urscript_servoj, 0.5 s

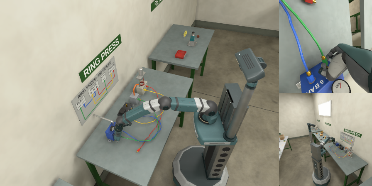R joints -6 67 53 40 -86, 773 42 46, 29 -57 -77, 17 82 -55, 3, tips 21 34 106, 19 58 107, 7 45 63. Torso joints 661. Base. Camera 453 1008 1473, 7 -71 -70, -100 -4 -7
servoj([-0.1037, 1.1728, 0.9302, 0.6972, -1.4974])
rq_move(247)
set_thumb([0.021, 0.034, 0.106])
set_index([0.019, 0.058, 0.107])
set_middle([0.007, 0.045, 0.063])
set_torso([0.661])
set_base([0.000, 0.000, 0.0000])

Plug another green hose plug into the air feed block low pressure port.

servoj([-0.1025, 1.1779, 0.9204, 0.7040, -1.5003])
rq_move(255)
set_thumb([0.019, 0.043, 0.101])
set_index([0.020, 0.047, 0.100])
set_base([0.000, 0.000, 0.0001])
